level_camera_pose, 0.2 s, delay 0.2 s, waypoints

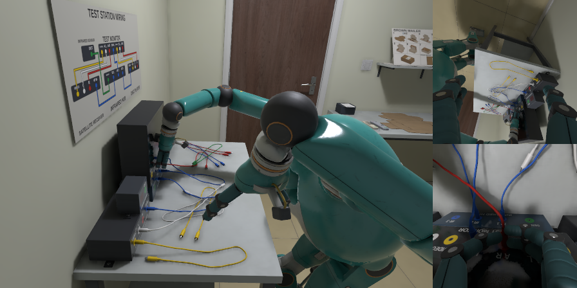R -199 501 970, -23 96 14, 2 15 -99, 4, tips 0 -12 131, 12 7 131, -12 10 132. L 70 315 433, -12 90 41, -97 -1 -26, 126, tips 0 75 145, 12 -74 147, -12 -74 147. Base. Camera 613, 1 38 92, 100 -4 0
R450625492477596514502515401004t500500500i500500500m500500500 L517579358488590541403499474126t500500500i500500500m500500500 B500500500

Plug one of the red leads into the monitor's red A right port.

R450625493477596514502515401022t500493499i500511500m500509498
